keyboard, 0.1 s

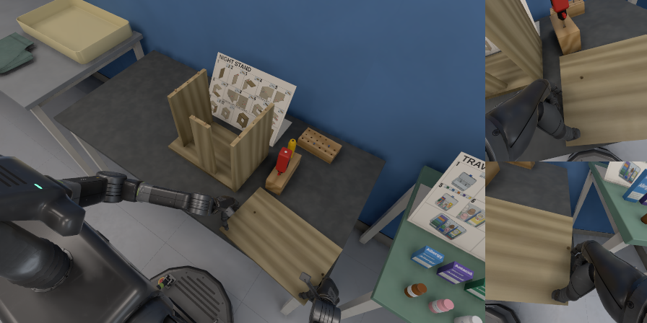R 241 1028 180, -29 94 19, 83 15 54, 59, tips 15 -1 124, 11 103 123, 6 43 74, -10 40 66, -21 39 60. L -38 1029 433, 22 94 -28, -45 -15 -88, 56, tips 15 0 124, 11 -98 124, 6 -43 74, -10 -40 66, -22 -39 60. Base. Camera 1050, 0 83 56, 100 0 0

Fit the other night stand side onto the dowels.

R> x16 index 2 -5 0 L> x3 index 2 2 0
